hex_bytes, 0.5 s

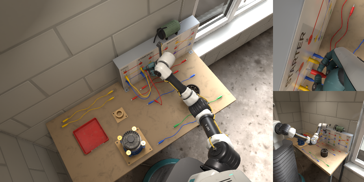R -14 1202 646, -87 50 -4, 46 82 34, 0, tips 17 35 106, 19 56 108, 6 45 63, -10 43 56, -22 42 51. Base. Camera 1418, -4 92 39, 100 5 0

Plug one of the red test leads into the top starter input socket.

8437EF7F87D3813872FF48007F38007FF80D800800800800800800800800800800800800800
